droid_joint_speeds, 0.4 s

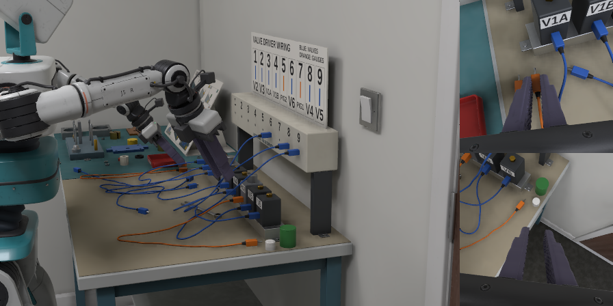R joints 132 77 -122 103 103 -68 -5, 512 -372 220, 44 25 -86, 49 -87 0, 23. L joints 67 87 -87 117 51 -41 45, 503 404 47, 64 -4 -77, -6 -100 0, 13. Torso joints 376. Base. Camera 264 -1794 626, 18 95 -24, 98 -19 -2

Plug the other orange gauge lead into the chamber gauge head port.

[0.00, 0.00, 0.00, 0.00, 0.00, 0.00, 0.00, 0.82, 0.29, 0.08, 0.38, 0.25, 0.46, -0.61, -0.13, 1.00, 0.000, 0.000, 0.000, 0.000]
